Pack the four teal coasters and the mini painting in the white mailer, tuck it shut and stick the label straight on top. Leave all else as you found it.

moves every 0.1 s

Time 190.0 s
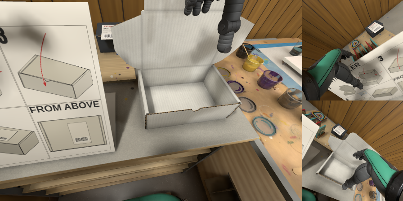C552 R523521306501600500483501598095t515488623i521606624m504606625r487607622l472604602e606480249 L421520301500600501517501401096t515512623i521394624m504394625r487393622l472396602e378530236 E490536

hold
R505502502501495500500t500506501i500494501m500494500r500494500l500496502 L505496501
R513505505502488499500t500511501i500489501m500488500r500488500l500491504 L513491502e504491511
R519509507502484498500t500511501i500488501m500488500r500488500 L523486504e507482516
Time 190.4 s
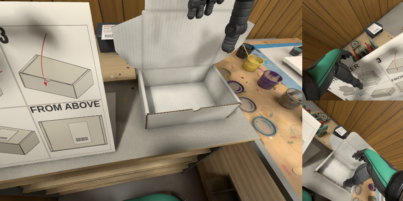C552 R526523307502600501472499596085t515497624i521596626m504597625r488597622l472598605e610484250 L424518301500600501517501401096t515512623i521394624m504394625r487393622l472396602e379529238 E490536

R521510507503482498500t500512500i500488500m500488500r500488500l500496502 L531481505e510476520
R520510507503481498500t500512500i500489500m500488500r500488500l501494503 L532480505e513473521
R519509506503481498500t500512500i500490500m500488500r500488500l501489503 L529481505e511472514
R519509506503482498500t500512500i500489500m500488500r500488500l500485502 L523484504e509474508
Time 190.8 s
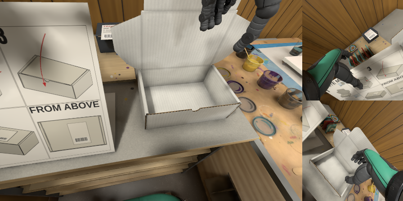C552 R534527310504600506447497585055t515511624i521582626m504582625r488582622l473587609e619499251 L437510304500600501517501401096t515512623i521394624m504394625r487393622l472396602e383518246 E490536

R518510506503482498500t500511500i500488500m500488500r500488500l500487500 L517488503e507480505
R518511507503482498500t500509500i500489500m500489500r500489500l500489500 L511493501e505488501
R517511506503481498500t500508500i500494500m500495500r500495500l500495500
R516512506502481498500t500502500i500497500m500497500r500497500l500495500
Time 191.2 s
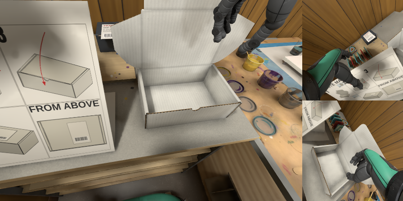C552 R542532313504599511426495567032t515523625i521570626m504570625r488570622l472574609e625514251 L441507304500600500517500401096t515512623i521394624m504394625r487393622l472396602e386512247 E490536

R516509506503482498500t500503500
R516511505503482497500t500506499i500495499m500497499
R515512505503482498500t500502500i500499500m500499500
R514513505502481498500
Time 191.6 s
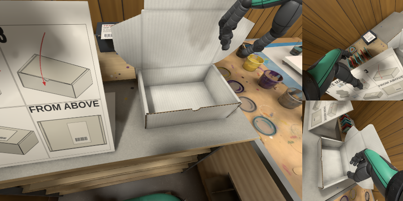C552 R548537315503599516411495546026t515526624i521567625m504568625r488569622l472572609e627525250 L441507304500600501517501401096t515512623i521394624m504394625r487393622l472396602e386512247 E490536

R514514505502481498500
R514514505503482498500
R514515505503482498500
R513516504503481498500
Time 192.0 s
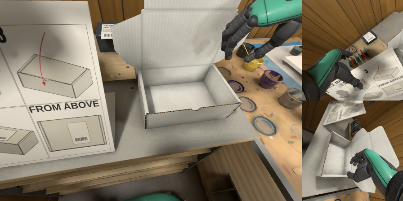C552 R554543317500598520402496520028t515525624i521568626m504569625r488569622l472572609e627531250 L441507304500600501517501401096t515512623i521394624m504394625r487393622l472396602e386512247 E490536

R511517504503481498500
R510520503502482498500
R508521503502482498500
R506523502502484498500
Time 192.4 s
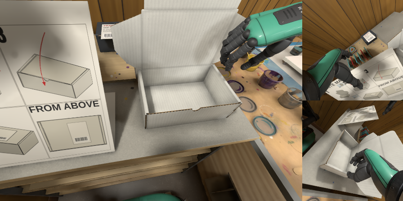C552 R558552319497597523400498493028t515525624i521568626m504569625r488569622l472572609e627534249 L441507304500600501517501401096t515512623i521394624m504394625r487393622l472396602e386512247 E490536

R503523501502487498500
R502518500502491499500
hold
hold
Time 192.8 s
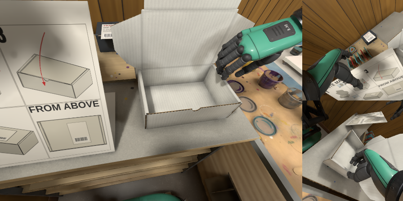C552 R558558319495597524402500482028t515525624i521568626m504569625r488569622l472572609e627535249 L441507304500600501517501401096t515512623i521394624m504394625r487393622l472396602e386512247 E490536

hold
hold
R500502500
R500512500
R501523500
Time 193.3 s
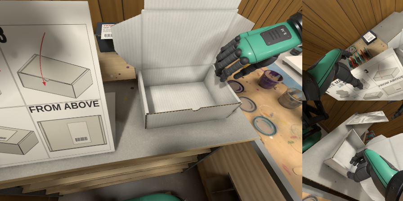C552 R558561319496597524402500482028t515525624i521568626m504569625r488569622l472572609e627536249 L441507304500600501517501401096t515512623i521394624m504394625r487393622l472396602e386512247 E490536

R502525500e500512494
R502520500
R501511499
hold
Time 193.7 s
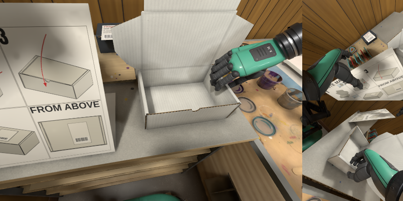C552 R559569319495597524402500482028t515525624i521568626m504569625r488569622l472572609e627541247 L441508304500600501517501401096t515512623i521394624m504394625r487393622l472396602e385512247 E490536

hold
Rt500503500i500496500m500497500r500497500l500497500
Rt500505500i500494500m500495500r500495500l500495500
Rt500505500i500494500m500495500r500495500l500495500
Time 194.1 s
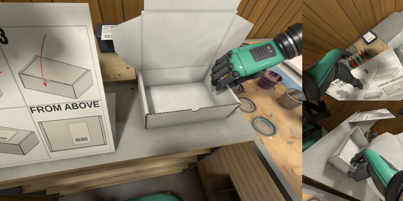C552 R559569319496597524402500482020t515529625i521564626m504565625r488566622l472568609e627541247 L441508304500600501517501401096t515512623i521394624m504394625r487393622l472396602e385512247 E490536

Rt500505500i500494500m500495500r500495500l500495500
Rt500504500i500494500m500495500r500495500l500495500
Rt500505500i500493500m500495500r500495500l500495500
Rt500505500i500493500m500495500r500494500l500495500
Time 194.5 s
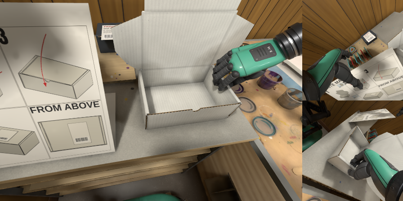C552 R559569319496597524402500482008t515534625i521557626m504559626r488559622l472561609e627541247 L441508304500600501517501401096t515512623i521394624m504394625r487393622l472396602e386512247 E490536

Rt500505500i500499499m500495500r500494500l500495500
Rt500500499m500494500r500494500l500495500
R500500500t500503499i500495499m500499499r500499499l501494500
Rt501515495i499489498m500497498r500497499l501493500
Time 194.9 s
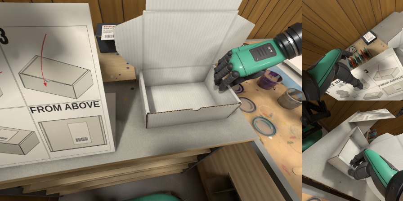C552 R559569319496597524402500482006t515533625i521555626m504556626r487555622l472554609e627541247 L441508304500600501517501401096t515512623i521394624m504394625r487393622l472396602e386512247 E490536

Rt503527490i499484495m500495497r500497499
Rt504534484i498481491m500493496r501496498
Rt504533485r501495498
Ri496481491m501493496
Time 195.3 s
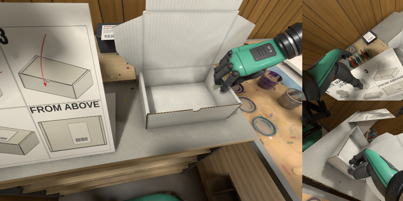C552 R559569319496597524402500483003t517535625i526553626m504554624r488554622l473550609e627541247 L441508304500600501517501401096t515512623i521394624m504394625r487393622l472396602e386512247 E490536

Rm501494497r500497499
R500500500r500496498
hold
R502500497500502500500
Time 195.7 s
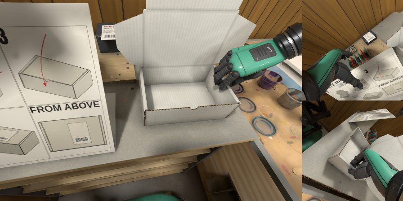C552 R559569319496597524402500483003t515536624i520555626m504555625r487554622l473550609e627541247 L441508304500600501517501401096t515512623i521394624m504394625r487393622l472396602e385512247 E490536

R504500494500505500500
R508500489500509500500
R510500486500511500500
R511500484500513500500
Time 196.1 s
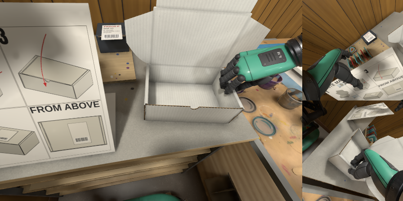C552 R562569314499597524400500496003t515536624i520555626m504555625r487554621l473550609e626552242 L441508304500600501517501401096t515512623i521394624m504394625r487393622l472396602e385512247 E490536

R512500484500514500500i499478490
R512500484500513500500
R510500485499512500500
R508500489499509499500
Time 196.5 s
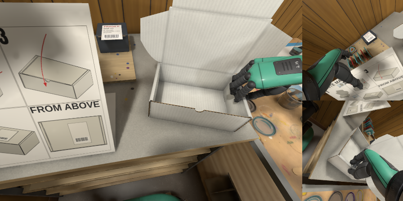C552 R567569308503597524401500514003t516536624i523554626m504555625r487554621l473550609e622563234 L441508304500600501517501401096t515512623i521394624m504394625r487393622l472396602e386512247 E490536

R505500493500506499500t501524490i497484493m500495498r501497499
R503500496500503500500t500508497i499494498m500498499r500499500
Rt500499500i500501500m500501500r500501500
Rt500499500i500501500l500502500
